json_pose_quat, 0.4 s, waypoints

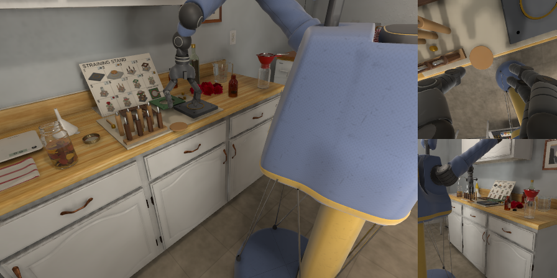R 591 47 1049, 6 4 -100, -59 -81 -7, 91, tips 0 -58 177, 15 55 178, -15 55 178. Base. Camera -36 776 1426, 48 -71 -52, -84 -54 -2
{"arm": {"position": [0.591, 0.047, 1.049], "rotation": [0.027, -0.950, 0.311, -0.025], "gripper": 0.091, "thumb": [0.000, -0.058, 0.177], "index": [0.015, 0.055, 0.178], "middle": [-0.015, 0.055, 0.178]}, "base": [0.000, 0.000, 0.000]}

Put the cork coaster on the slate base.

{"arm": {"position": [0.598, 0.058, 1.051], "rotation": [0.003, -0.780, 0.625, -0.031], "gripper": 0.092, "thumb": [0.000, -0.058, 0.176], "index": [0.015, 0.057, 0.178], "middle": [-0.015, 0.056, 0.178]}}
